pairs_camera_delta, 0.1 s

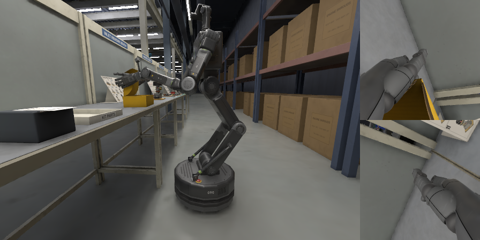R -444 -342 1378, -61 11 -78, -71 36 60, 0, tips 64 96 80, 23 80 105, 5 85 111, -14 78 106, -32 68 91. L -421 -302 1183, -63 -16 76, 71 -50 49, 0, tips 64 -96 80, 23 -81 105, 5 -84 111, -13 -79 106, -31 -70 91. Base. Camera 938, -2 -98 -18

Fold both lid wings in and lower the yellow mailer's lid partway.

R: position x=+9 y=+3 z=-13 rotation rx=-0.1 ry=+1.9 rz=+0.8 thumb thumb_x=+0 thumb_y=+0 thumb_z=+0 middle middle_x=+0 middle_y=+1 middle_z=+0 ring ring_x=+0 ring_y=+0 ring_z=+0 little little_x=+0 little_y=+0 little_z=+0 | L: position x=+0 y=-1 z=+5 rotation rx=+1.2 ry=-0.3 rz=-0.1 thumb thumb_x=+0 thumb_y=+0 thumb_z=-1 index index_x=+0 index_y=+0 index_z=+0 middle middle_x=+0 middle_y=+0 middle_z=+0 ring ring_x=+0 ring_y=+0 ring_z=+0 little little_x=-1 little_y=+3 little_z=+0 | base forward=+0 left=+0 turn_left=+0.0
